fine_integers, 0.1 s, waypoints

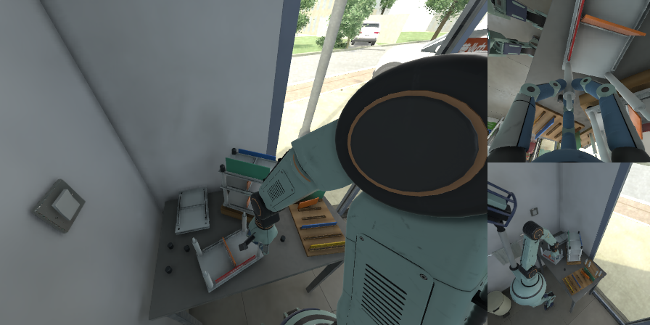R 284 41 132, 1 1 -100, 100 -9 1, 12, tips 0 -13 146, 12 7 146, -14 7 145. Base. Camera 52 183 747, 72 -24 -65, -31 -95 0
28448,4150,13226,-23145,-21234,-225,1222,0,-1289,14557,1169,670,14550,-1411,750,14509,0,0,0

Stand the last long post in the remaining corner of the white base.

28469,4133,13031,-23145,-21241,-226,1970,0,-1793,14557,1614,948,14563,-1851,1025,14516,-51,-1,0
